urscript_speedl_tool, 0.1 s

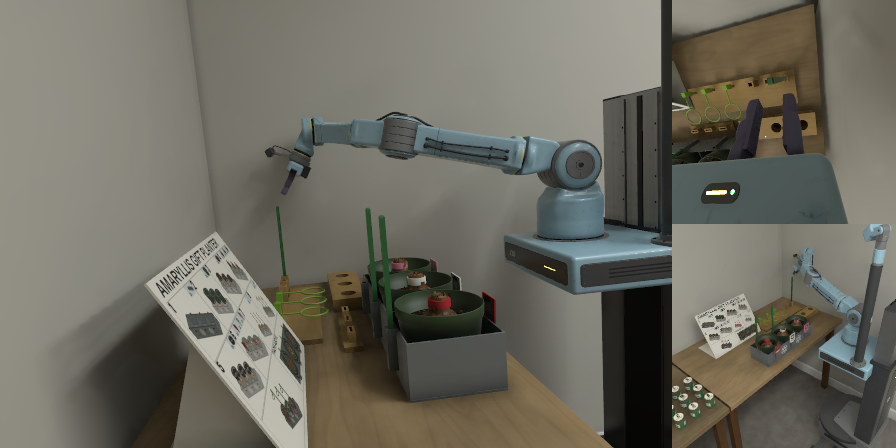R -159 54 1353, -51 86 -6, -9 2 100, 25. Base. Camera 369, -1 12 99, 100 9 0

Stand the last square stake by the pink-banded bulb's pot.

speedl(in_tool([-0.017, -0.019, 0.075, -0.02, 0.00, 0.04]), a=5)
rq_move(167)
set_base([0.000, 0.000, 0.00])
